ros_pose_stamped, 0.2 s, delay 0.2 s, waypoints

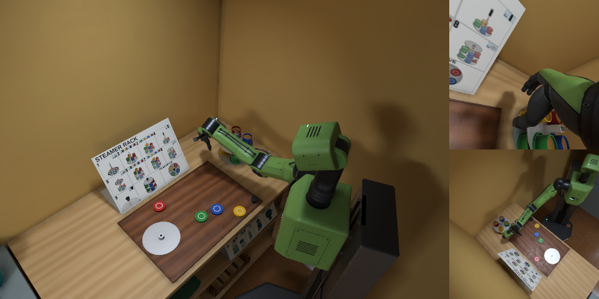R 576 -503 169, -15 -14 -98, 69 -72 0, 64, tips 15 7 124, 23 86 125, 6 87 125, -10 40 66. Base. Camera 151 613 1259, 20 -70 -69, -95 -32 4
pose: {position: {x: 0.5755, y: -0.5030, z: 0.1694}, orientation: {x: 0.923, y: 0.370, z: -0.095, w: 0.036}}
gripper: {position: 0.0640}
thumb: {thumb_x: 0.0148, thumb_y: 0.0074, thumb_z: 0.1244}
index: {index_x: 0.0233, index_y: 0.0862, index_z: 0.1255}
middle: {middle_x: 0.0061, middle_y: 0.0865, middle_z: 0.1249}
ring: {ring_x: -0.0099, ring_y: 0.0400, ring_z: 0.0657}
base: {forward: 0.0000, left: 0.0000, turn_left: 0.000}

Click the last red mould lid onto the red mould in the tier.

pose: {position: {x: 0.6321, y: -0.4205, z: 0.1394}, orientation: {x: 0.872, y: 0.485, z: -0.063, w: 0.033}}
gripper: {position: 0.0645}
thumb: {thumb_x: 0.0149, thumb_y: 0.0076, thumb_z: 0.1244}
index: {index_x: 0.0233, index_y: 0.0872, index_z: 0.1255}
middle: {middle_x: 0.0060, middle_y: 0.0856, middle_z: 0.1259}
ring: {ring_x: -0.0100, ring_y: 0.0400, ring_z: 0.0658}
